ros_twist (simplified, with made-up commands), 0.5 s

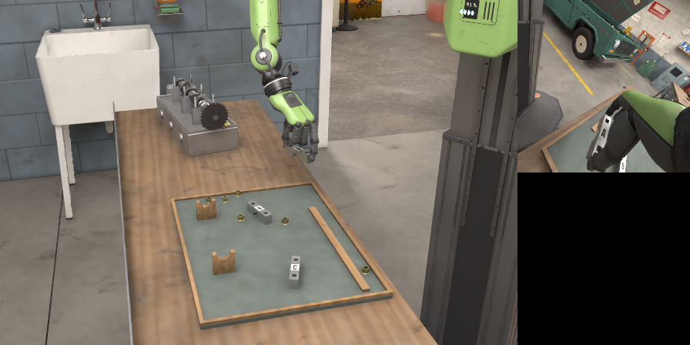R 332 -298 997, 0 0 -100, 18 98 0, 52, tips 15 1 125, 15 90 126, 7 44 63, -10 42 56. Base. Camera 1363 519 1562, -66 -61 -43, -67 74 -1

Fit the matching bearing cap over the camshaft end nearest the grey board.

twist: {linear: {x: -0.005, y: -0.003, z: 0.092}, angular: {x: -0.03, y: -0.01, z: 0.00}}
gripper: {position: 0.037}
thumb: {thumb_x: 0.000, thumb_y: 0.000, thumb_z: 0.000}
index: {index_x: 0.000, index_y: 0.000, index_z: 0.000}
middle: {middle_x: 0.000, middle_y: 0.000, middle_z: 0.000}
ring: {ring_x: 0.000, ring_y: 0.000, ring_z: 0.000}
cmd_vel: {linear: {x: 0.000, y: 0.000}, angular: {z: 0.000}}
